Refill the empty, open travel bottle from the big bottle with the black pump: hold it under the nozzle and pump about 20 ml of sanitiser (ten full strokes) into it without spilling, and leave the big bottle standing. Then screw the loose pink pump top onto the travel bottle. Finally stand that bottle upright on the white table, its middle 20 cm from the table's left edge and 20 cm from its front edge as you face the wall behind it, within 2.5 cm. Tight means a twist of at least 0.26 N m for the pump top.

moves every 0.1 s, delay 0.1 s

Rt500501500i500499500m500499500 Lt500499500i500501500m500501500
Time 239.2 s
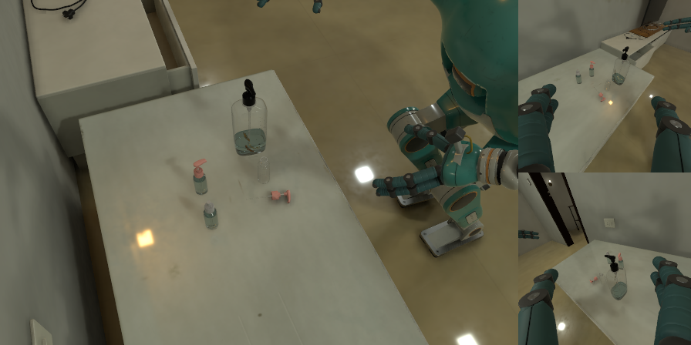C554 R518671496459529414413517547126t500425646i512574647m488574647e594689589 L564675384423546545549496587126t500575645i512426647m488426647e676648325

R499500499t500509500i500491500m500491500 L499503499t500491500i500509500m500509500
R498500497500499501500t500512500i500488500m500488500 L496507497500500501500t500488500i500512500m500512500
R496501494501498502500t500511500i500489500m500489500 L494515497501501502500t500489500i500511500m500511500
R495502491502498502500t500508499i500490499m500490499 L494525498502501503500t500491500i500511500m500511500
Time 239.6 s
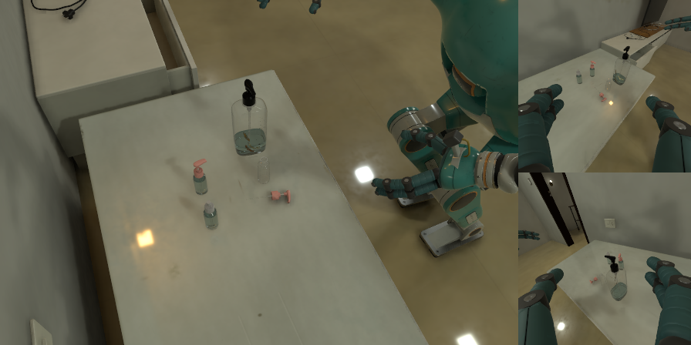C554 R518672495459529413413516546112t500435646i512564647m488564647e593688589 L563677383423545546549496587113t500566646i512436647m488436647e676648325

R494501490502498502500t500507500i500489500m500489500 L495530500502501504500t500493500i500511500m500511500
R494501490502498502500t500506500i500489500m500489500 L498529503502501504500t500494500i500511500m500511500
R494501490502498502500t500506500i500488500m500488500 L499526504502501504500t500494500i500511500m500511500e492505497
R494501490501497502500t500507500i500490500m500490500 L500525505501501504500t500494500i500510500m500510500e494516496
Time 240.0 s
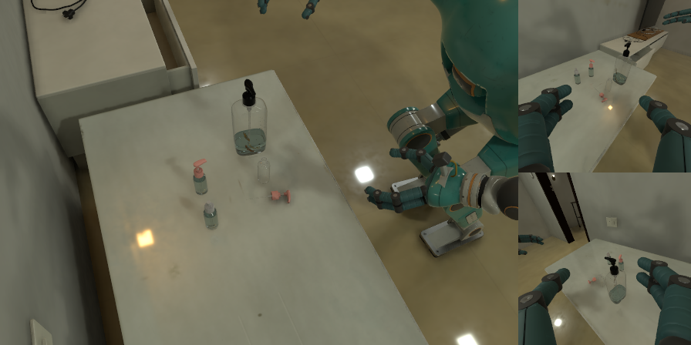C554 R515672491461530413411512544091t500443646i512551647m488551647e588686589 L561689384422539548551496586091t500557646i512448647m488448647e672647324

R494501490501497503500t500508500i500496500m500496500 L499522506501501503500t500493500i500504500m500504500e494526496
R494501490502498503500t500508500i500497500m500497500 L497518508501501502500t500492500i500504500m500504500
R494502491502498502500t500503500 L495517508501501502500i500500499m500500499
R494501491501498502500t500508500i500490499m500490499 L495517508501501502500i500507500m500507500
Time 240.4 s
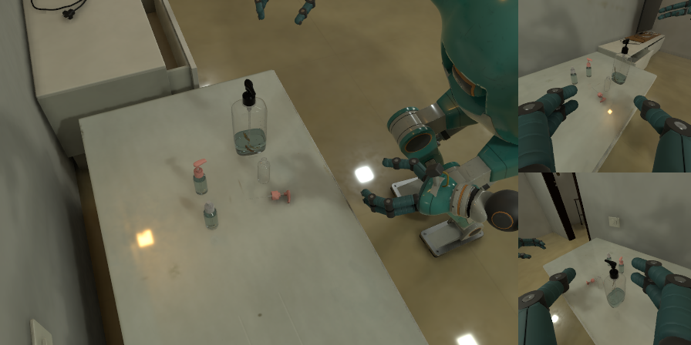C554 R513673487464531412409507540076t500452646i512545647m488545647e582684588 L560698387421534550553497585077t500549646i512455647m488455647e670657323

R494501491501498502500t500502500i500499500m500499500 L495516508t500501500i500501500m500501500
R493502488502497503500t500503500 L491518510501500502500t500497499i500501500m500501500
R490502484503496504500 L484521514501501503500t500492499i500506499m500506499
R488502481503495504500 L479522518501501503500t500499500i500499500m500499500
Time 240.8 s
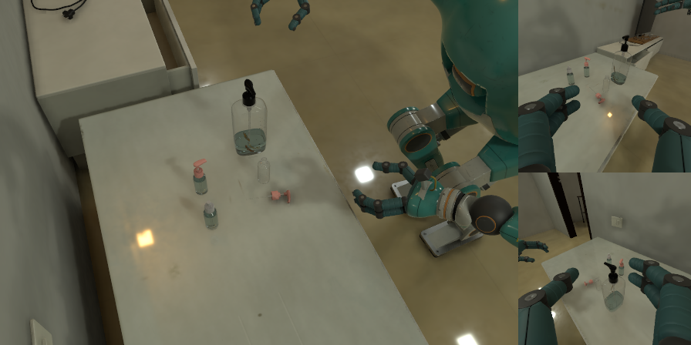C554 R509674481467532411407501536070t500455646i512542647m488542647e575679586 L555707392420530551553498585069t500545645i512458646m488458646e666678323

R486503478503495505500 L473525522501501502500t500499500
R485503475504494506500 L467527525502501503500t500502500e465552516
R485504475504494506500 L464528527502502503500e462547520
R485505477504495505500 L464529527501502503500e464543523
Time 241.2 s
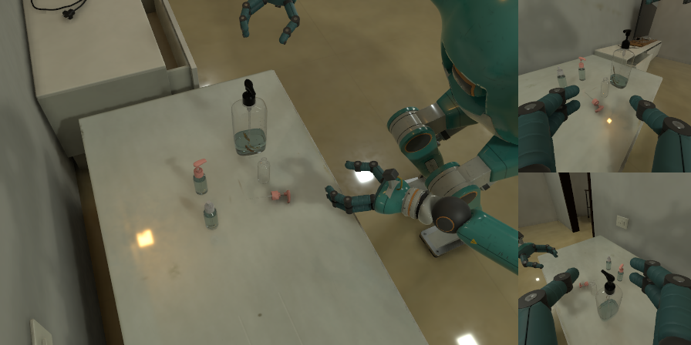C554 R503675471472534410404493528070t500455646i512543647m488543647e566674582 L543717401419526553555498584069t500544645i512457647m488457647e656696328

R487507480503496504500 L465529527501501503500e465538525
R489509482503496504500 L465529526501501503500
R492510485502497503500 L467528524501501503500
R493510488501498502500 L469527522501500502500
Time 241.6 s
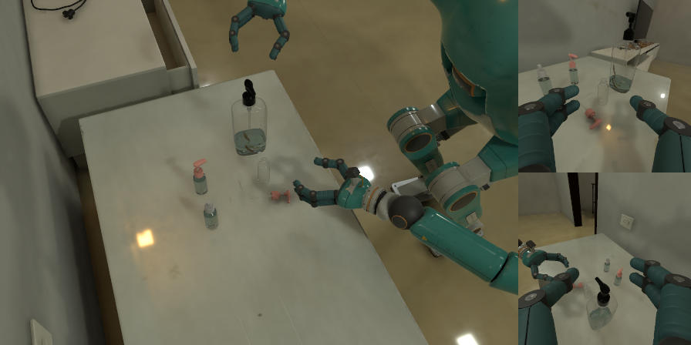C554 R498678463475537410403486521070t500455646i512543647m488543647e556669576 L528729413420521556557500582070t500544645i512457647m488457647e640713339

R496509492501498502500 L475525518
R498509495 L480522514500500500500
R499507497 L487516509
R499504499 L492510506
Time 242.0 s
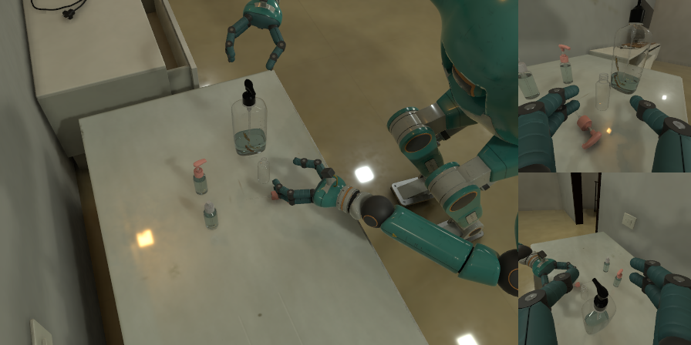C554 R497682459477537410403484518070t500455646i512543647m488543647e552672573 L517740420419519556557500582070t500544645i512457647m488457647e629720348

R500502500 L496505502
hold
hold
Rt500502500i500498500m500498500 L498501501t500497500i500502500m500502500
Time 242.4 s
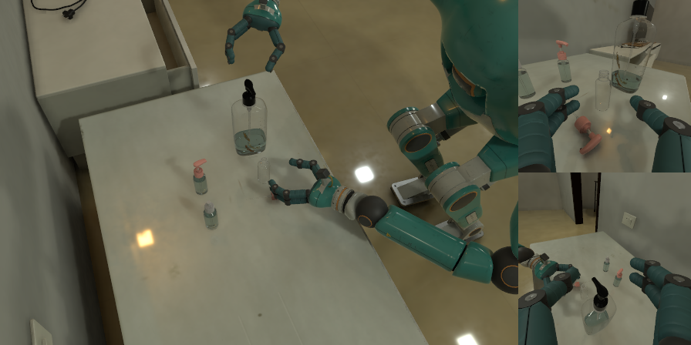C554 R496683459476537410403484519070t500455646i512543647m488543647e552673573 L516741421419519556557500582070t500544645i512457647m488457647e626721350

Rt500504500i500495500m500495500 L495503503t500489500i500511500m500511500
Rt500505500 L491505506t500497500i500502500m500502500
Rt500505500i500495500m500495500 L488507508t500493499i500506499m500506499
Rt500505500i500495500m500495500 L485507510t500495500i500505500m500505500
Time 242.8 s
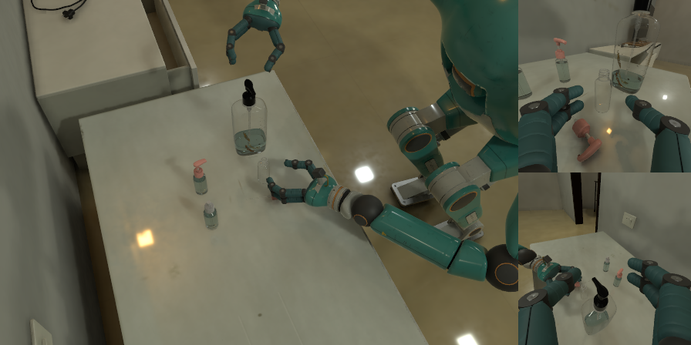C554 R497683459477537410403484519063t500459646i512539647m488539647e552673573 L513743423419519556557500582059t500538645i512462647m488462647e624721351

Rt500505500i500495500m500495500 L484508511t500495500i500505500m500505500
Rt500505500i500495500m500495500 L486506509t500496500i500505500m500505500
Rt500505500i500495500m500495500 L490504506t500496500
Rt500505500i500495500m500495500 L493502505t500497500i500503500m500503500
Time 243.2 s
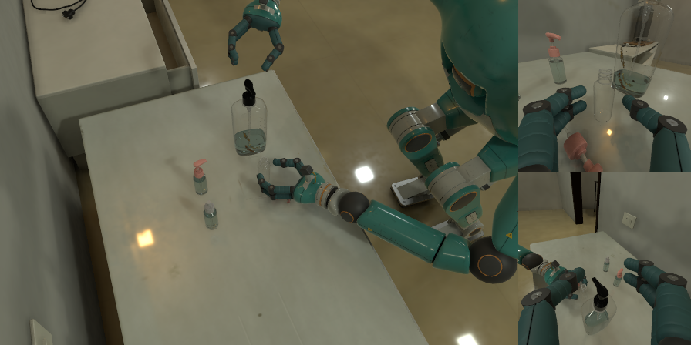C554 R497683459477537410403484519050t500465646i512533647m488533647e552673573 L506746428419519556557500582047t500532645i512468646m488468646e617722356

Rt500506500i500495500m500495500 L496501503t500496500i500505500m500505500
Rt500506500i500494500m500494500 L498500501t500496500
Rt500506500i500494500m500494500 Lt500496500i500505500m500505500
Rt500506500i500494500m500494500 Lt500496500i500505500m500505500
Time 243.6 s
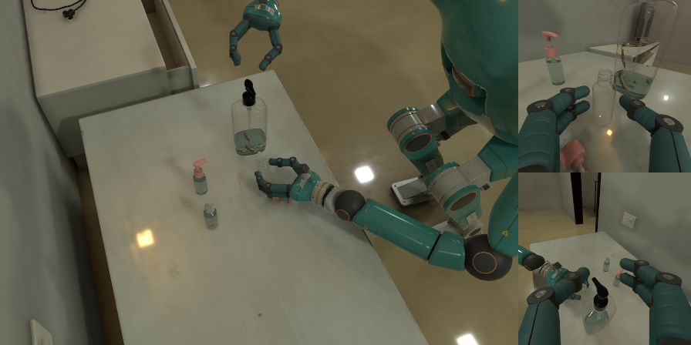C554 R497683459476537410403484519039t500471646i512528647m488528647e552673573 L505746428419519556557500582039t500528645i512472646m488472646e616722357

Rt500506500i500494500m500494500 Lt500496500
Rt500506500i500494500m500494500 Lt500496500i500504500m500504500
Rt500506500i500494500m500494500 Lt500496500i500504500m500504500
Rt500506500i500494500m500494500 L500497500t500496500i500504500m500504500
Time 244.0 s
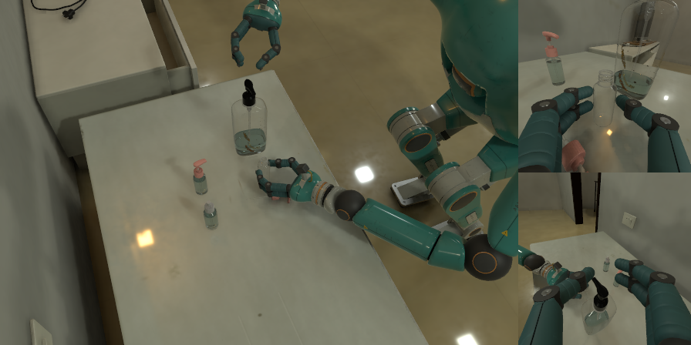C554 R497683459477537410403484519025t500478646i512521647m488521647e552673573 L505746428419520556557500582030t500524645i512477646m488477646e616722357

Rt500506500i500494500m500494500 L500494500t500501500i500504500m500505500
Rt500506500i500494500m500494500 L500489500t500497499i500502499m500502499
Rt500506500i500494500m500494500 L500486500t500491497i500506498m500506498
Rt500506500i500494500m500494500 L500483500t500484495i500509497m500509497
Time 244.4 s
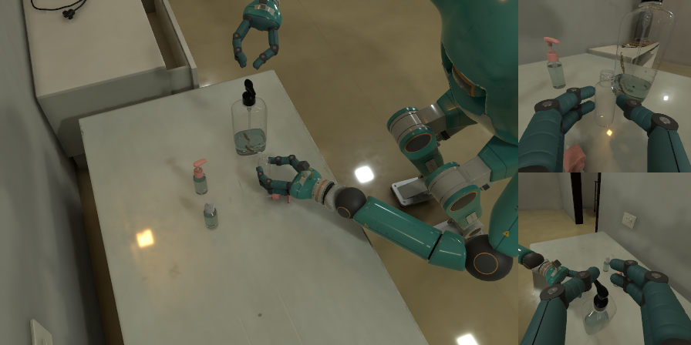C554 R497683459477537410403484519012t500485646i512514647m488514647e552673573 L505743429419519556557500582028t500524645i512479646m488479646e616722357

Rt500506500i500494500m500494500 L500484500t500484495i500510497m500510497
Rt500506500i500494500m500494500 L500488500i500511497m500511497
Rt500505500i500494500m500494500 L500492500
Rt500505498i500496498m500496498
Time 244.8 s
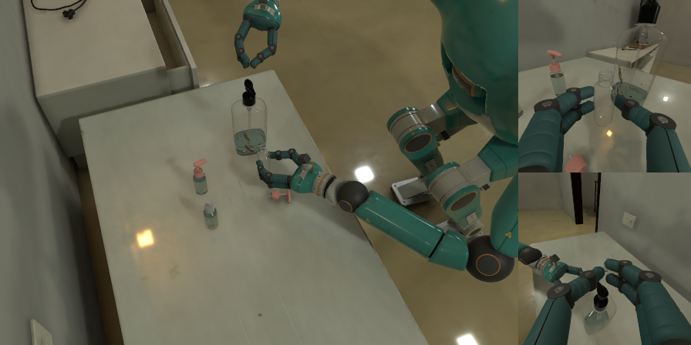C554 R497683459477537410403484519000t500493646i512507647m488507647e552673573 L505737428419520556557500582025t500521645i512479646m488479646e616722356

Rt500510496i500492497m500492497 L500499500m500512496
Rt500511494i500491496m500491496
Rt500512494i500491496m500491496
Rt500504498i500497499m500497499
Rt500501500i500499500m500499500
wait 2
Rt500501499
Ri500499499m500499499
hold
Rt500502499i500498499m500498499
Rt500503499
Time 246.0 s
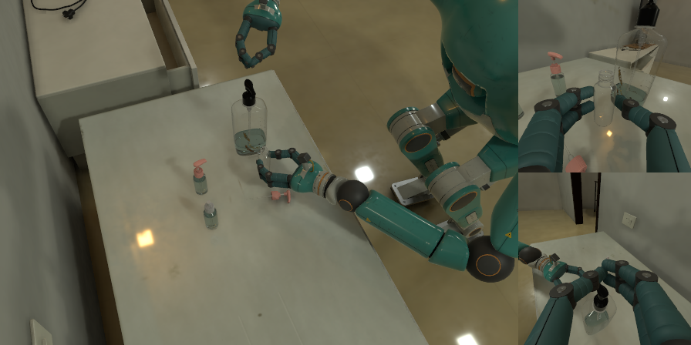C554 R497683459477537410403484519000t500495645i512504646m488504646e552673573 L505736428419519556557500582025t500521645i512479646m488479646e616721356

L500499500
L500497501498501499500
L500493502496503498500
R500501499 L499486504492507495500e477470480
R500503499 L499480506489510492500e465453474
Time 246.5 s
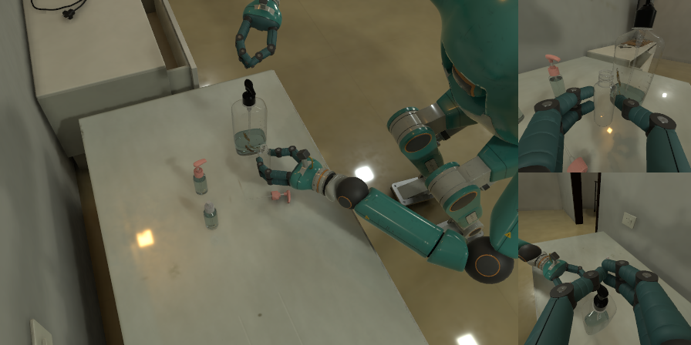C554 R497683459476537410403484519000t500496645i512504646m488504646e552673573 L505734429422524558560502580025t500521645i512479646m488479646e614720355

R500506498 L499474507485512490500
R500508498 L499471509483514488500
R499509497 L497470510484513489500
R499511497 L497472511487510491500
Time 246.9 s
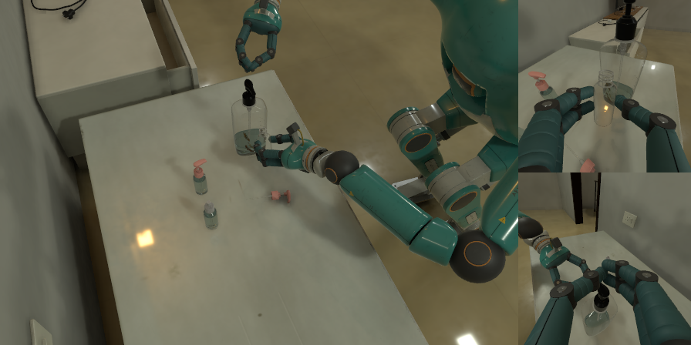C554 R496686458476537410403484519000t500496645i512504646m488504646e552674572 L505723433438548562574508567025t500521645i512479646m488479646e597696345

R500511497 L497478512492507494500
R500509498 L496483511496504497500
R500506498 L497489509498502499500
R500504499 L497493506
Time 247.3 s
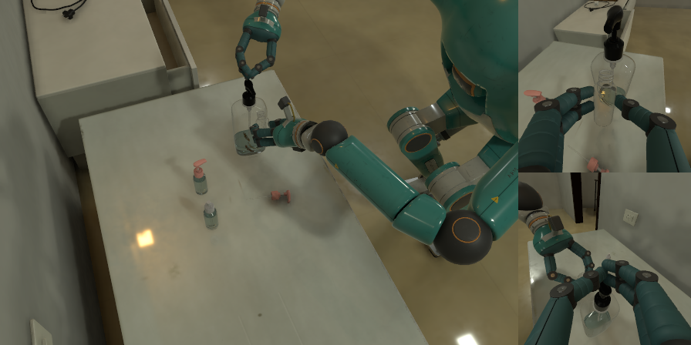C554 R496690457477537410403484519000t500496645i512504646m488504646e552677571 L504714438448559562580509559025t500521645i512479646m488479646e587682347

hold
hold
L500499500
hold
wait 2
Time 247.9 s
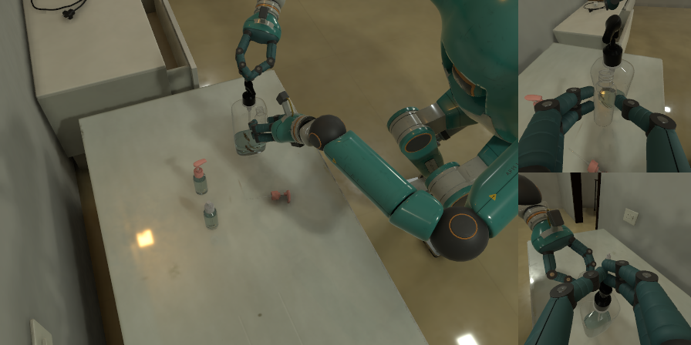C554 R496691457477537410403484519000t500496645i512504646m488504646e552678571 L503713439448559562580509559025t500521645i512479646m488479646e585681349

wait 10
R500501500 L499500501
R499503500 L498500503
R499503500 L497499506
R500503500 L496498507500499500500
R500503500 L495498508
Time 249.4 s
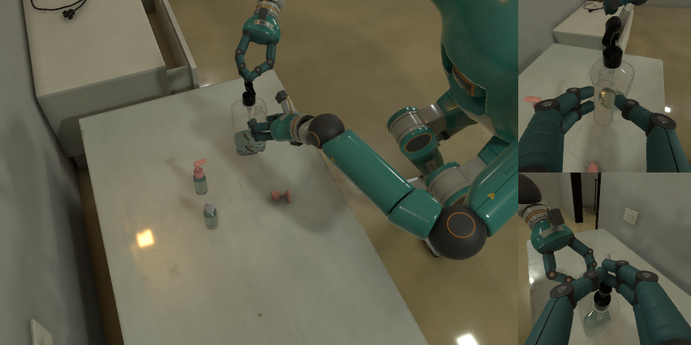C554 R496691457477537410403484519000t500496645i512504646m488504646e552678571 L502713440448559562580509559025t500521645i512479646m488479646e585681350

R500503500 L494498508
R500503500 L496499506
R500504500 L498500503
R500508500 L499500501
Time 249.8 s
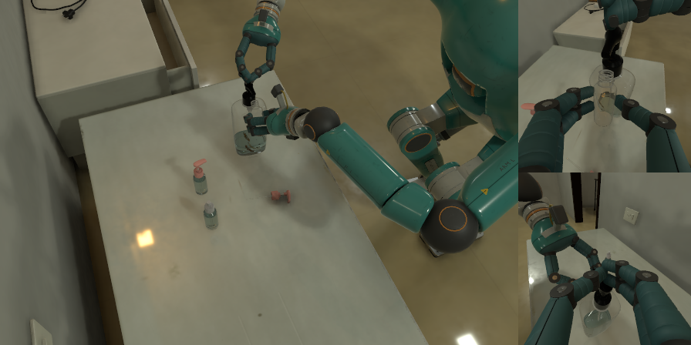C554 R496693457477537410403484519000t500496645i512504646m488504646e552679571 L500712443447559561580509560025t500521645i512479646m488479646e582681353

R500513500
R500517501
R500520501
R500518501
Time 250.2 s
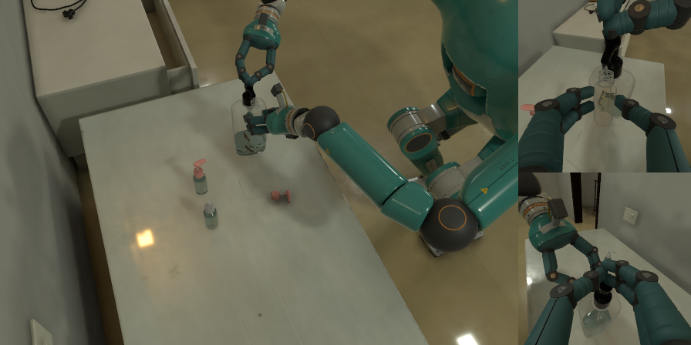C554 R496695457476536410403483519000t500496645i512504646m488504646e552682571 L500712443447559561580510560025t500521645i512479646m488479646e582681353

R501515501
hold
hold
hold
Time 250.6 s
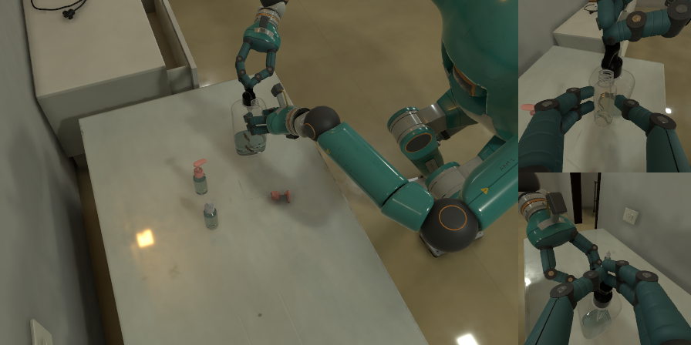C554 R496696457476535410403482519000t500496645i512504646m488505646e553683571 L500712443447559561580510560025t500521645i512479646m488479646e582681353

hold
hold
L498501500
hold
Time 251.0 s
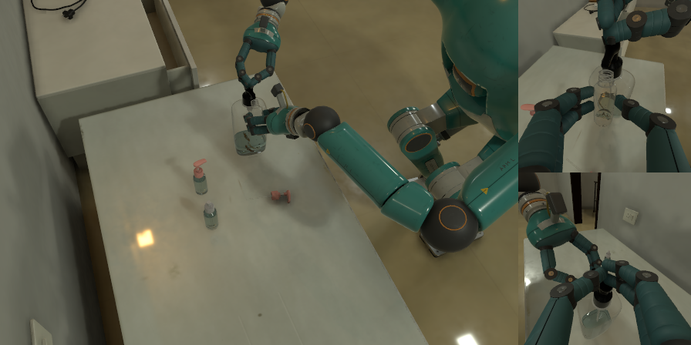C554 R496696457476535410403482519000t500496645i512504646m488505646e553683571 L500712443447559561580509560025t500521645i512479646m488479646e582681353

hold
hold
hold
hold
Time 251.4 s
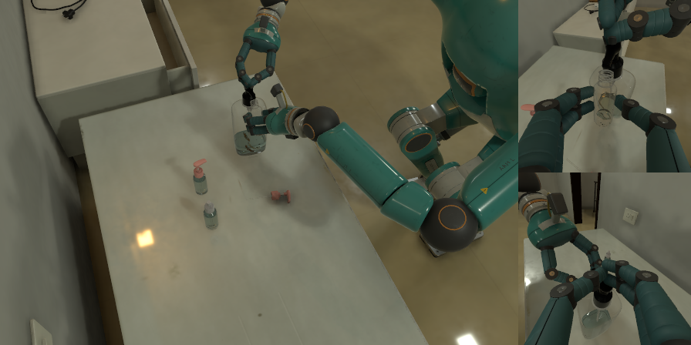C554 R496696457476535410403482519000t500496645i512504646m488505646e553683571 L500712443447559561580510560025t500521645i512479646m488479646e582681353

hold
hold
hold
hold
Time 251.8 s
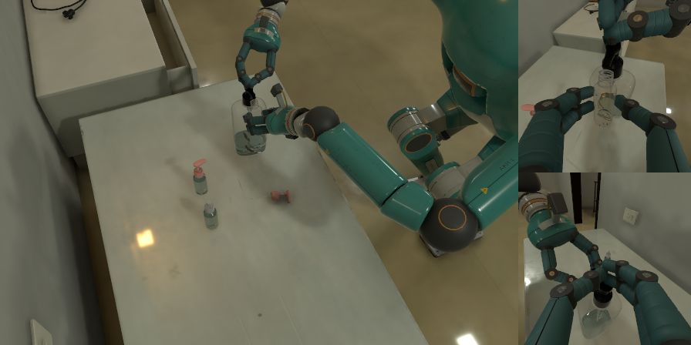C554 R496696457476535410403482519000t500496645i512504646m488505646e553683571 L500712443447559561580510560025t500521645i512479646m488479646e582681353

hold
hold
R500507501e498494500
R501501501
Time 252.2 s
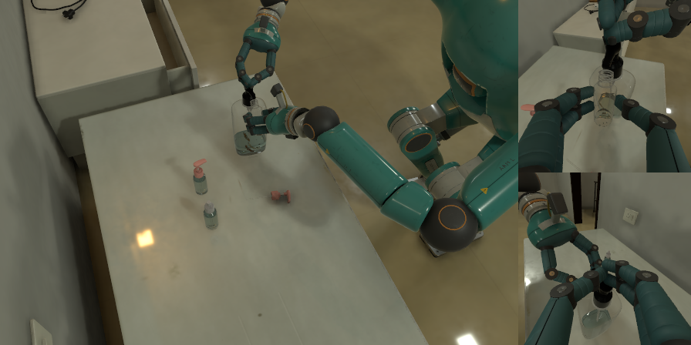C554 R496696457476535410403482519000t500496645i512504646m488505646e553682571 L500712443447559561580510560025t500521645i512479646m488479646e582681353

R501495501
R500491501
R500493500
hold
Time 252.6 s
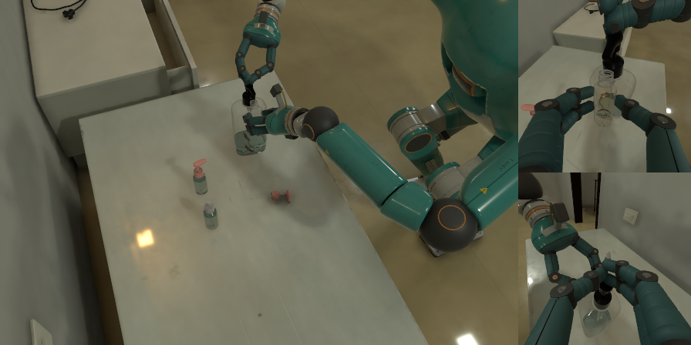C554 R496693457476537410403483519000t500496645i512504646m488505646e552679571 L500712443447559561580509560025t500521645i512479646m488479646e582681353

R500506500
R500515500
R500519500
R500522501
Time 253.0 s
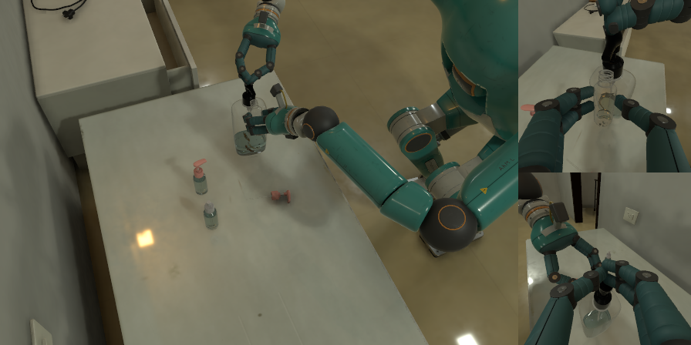C554 R496695457476536410403483519000t500496645i512504646m488505646e552681571 L500712443447559561580510560025t500521645i512479646m488479646e582681353

R500520501
R501515501
R501508501 Li500512496
R501501501
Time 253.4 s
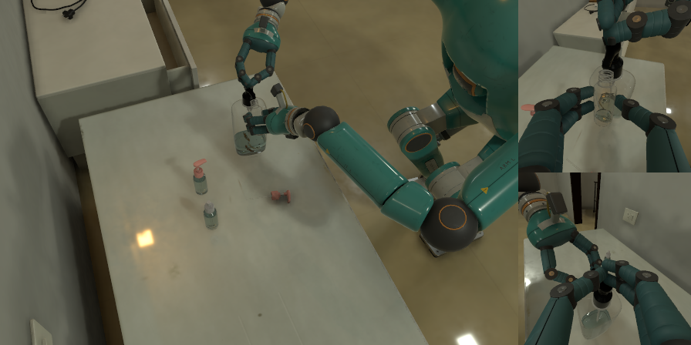C554 R496696457476535410403482519000t500496645i512504646m488505646e553682571 L500712443447559561580510560025t500521645i512479646m488479646e582681353

R501494501
R500490501
R500493501
hold
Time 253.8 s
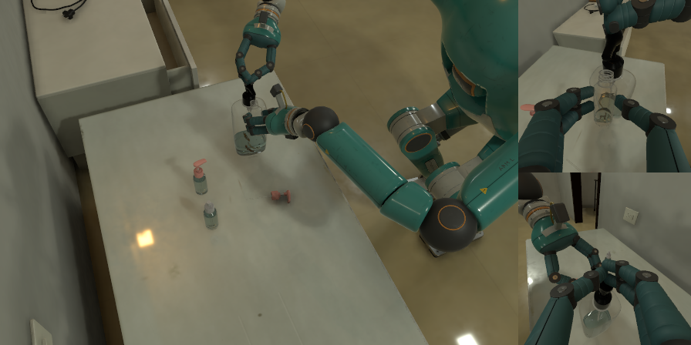C554 R496693457476537410403484519000t500496645i512504646m488505646e552679571 L500712443447559561580509560025t500521645i512479646m488479646e582681353

R500506500
R500515500t500502499
R500519500
R500522500
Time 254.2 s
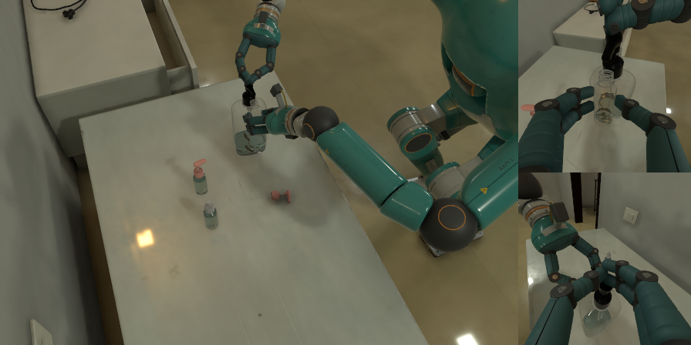C554 R496694457476536410403483519000t500496645i512504646m488505646e552680571 L500712443447559561580509560025t500521645i512479646m488479646e582681353

R500520500
hold
R501508501
R501500501
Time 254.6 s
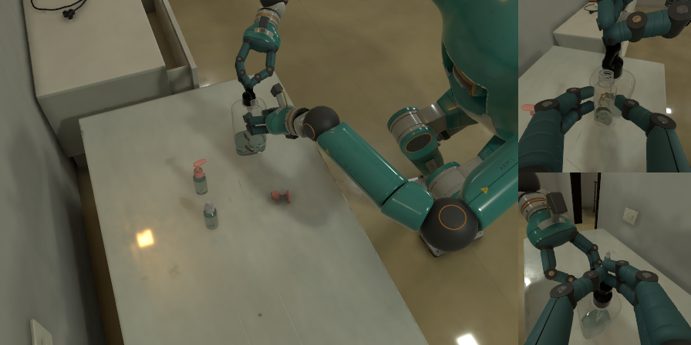C554 R496697457476535410403482519000t500496645i512504646m488505646e553683571 L500712443447559561580510560025t500521645i512479646m488479646e582681353

R501493501
R501491501
R500493501
R500497500
